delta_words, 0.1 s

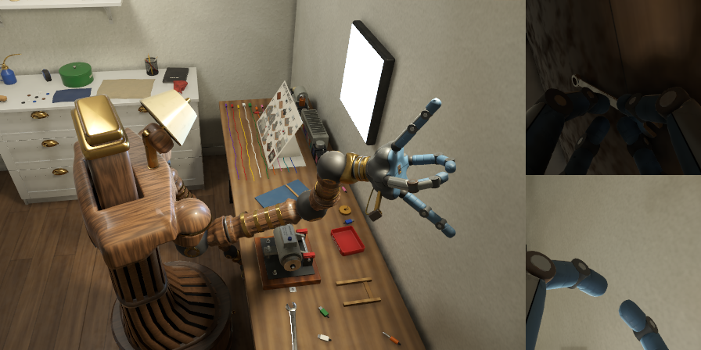R 398 547 670, 73 -41 -54, 63 10 77, 25, tips 0 -22 163, 144 0 160, 0 22 163, -146 -1 157. L 65 2140 1587, 74 66 -12, -58 53 -62, 19, tips 0 19 178, 19 0 178, 0 -19 178, -20 0 178. Base. Camera 2166, 2 64 77, 100 -2 0

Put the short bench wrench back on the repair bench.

R right 0 tipaway 0 open 1t500499500i502500498m500500500r500500500 L left 13 up 1 away 2 tipleft 1 open 2t500501500i501500500m500499501r499500500 B500500500
